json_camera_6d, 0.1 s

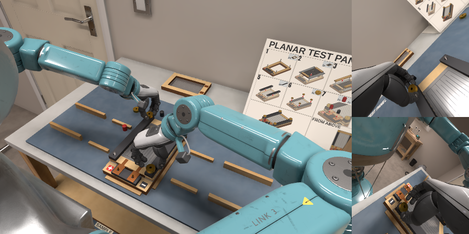R -66 123 654, 0 74 67, -95 -20 22, 31, tips 15 24 124, 24 70 125, 6 70 125. L -89 -9 827, -1 74 67, -54 56 -63, 18, tips 16 -30 124, 23 -64 125, 6 -63 125. Base. Camera 614, 0 -74 -67
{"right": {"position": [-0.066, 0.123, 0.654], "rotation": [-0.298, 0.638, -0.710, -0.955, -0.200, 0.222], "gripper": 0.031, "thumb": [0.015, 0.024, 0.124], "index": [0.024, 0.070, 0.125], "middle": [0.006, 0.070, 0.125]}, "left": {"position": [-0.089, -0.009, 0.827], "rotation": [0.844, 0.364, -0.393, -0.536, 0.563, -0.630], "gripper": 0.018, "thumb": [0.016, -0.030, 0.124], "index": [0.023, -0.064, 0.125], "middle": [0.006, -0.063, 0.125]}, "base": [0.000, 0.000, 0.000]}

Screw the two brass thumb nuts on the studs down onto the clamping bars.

{"right": {"position": [-0.067, 0.123, 0.654], "rotation": [0.104, 0.666, -0.739, -0.995, 0.070, -0.078], "gripper": 0.031, "thumb": [0.015, 0.024, 0.124], "index": [0.024, 0.070, 0.125], "middle": [0.006, 0.069, 0.125]}, "left": {"position": [-0.090, -0.009, 0.827], "rotation": [0.561, 0.555, -0.614, -0.828, 0.371, -0.421], "gripper": 0.003, "thumb": [0.014, -0.038, 0.122], "index": [0.023, -0.059, 0.124], "middle": [0.006, -0.060, 0.123]}, "base": [0.000, 0.000, 0.000]}
